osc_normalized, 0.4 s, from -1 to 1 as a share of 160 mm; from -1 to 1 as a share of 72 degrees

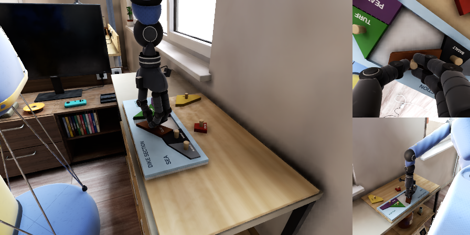R 546 -278 63, 0 0 -100, 38 -92 0, 3, tips 0 -13 177, 15 13 178, -15 11 178. Camera 379 -801 388, 38 78 -50, 90 -43 1

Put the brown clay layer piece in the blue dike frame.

[-0.004, -0.008, -0.021, 0.000, 0.000, 0.000, 1.00, 0.000, 0.000, 0.000, 0.000, 0.000, 0.000, 0.000, 0.000, 0.000]
